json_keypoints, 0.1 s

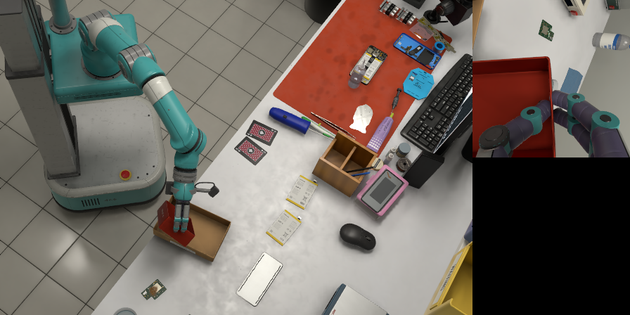R 204 -652 199, -20 -73 -65, -6 -65 76, 0, tips 0 -6 121, 10 5 123, -10 6 123. Camera 113 -1154 1620, 17 42 -89, 98 -19 10
{"arm": {"points": [228.2, -564.1, 277.0, 205.0, -645.6, 191.5, 203.9, -658.7, 206.6], "thumb": [0.0, -5.7, 121.1], "index": [9.7, 5.3, 122.7], "middle": [-9.7, 5.7, 123.0]}}

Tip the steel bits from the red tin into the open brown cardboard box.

{"arm": {"points": [225.5, -569.3, 273.5, 199.5, -652.6, 190.5, 200.6, -665.8, 205.9], "thumb": [0.0, 18.0, 105.4], "index": [9.7, -13.9, 112.5], "middle": [-9.7, -15.2, 111.0]}}
